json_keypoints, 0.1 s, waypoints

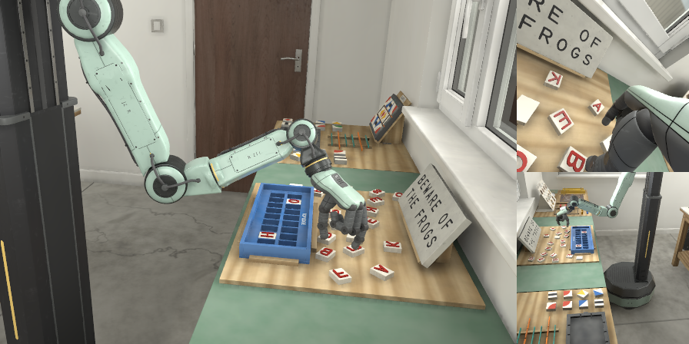R 642 109 81, -3 -11 -99, 94 -34 1, 40, tips 19 15 148, 19 96 150, 8 53 90, -13 49 79. Base. Camera 721 -967 614, -24 91 -33, 96 27 3
{"arm": {"points": [645.3, 122.6, 199.7, 613.7, 119.0, 80.2, 670.3, 98.8, 80.9], "thumb": [19.2, 15.1, 148.3], "index": [19.3, 96.1, 149.9], "middle": [8.2, 52.5, 89.6], "ring": [-13.3, 48.7, 79.3]}, "base": [0.0, 0.0, 0.000]}

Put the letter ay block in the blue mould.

{"arm": {"points": [732.6, 89.9, 182.4, 708.8, 103.9, 61.8, 759.3, 70.9, 63.1], "thumb": [19.2, 14.7, 148.3], "index": [19.3, 96.3, 149.9], "middle": [8.2, 52.5, 88.7], "ring": [-13.3, 48.7, 79.2]}}
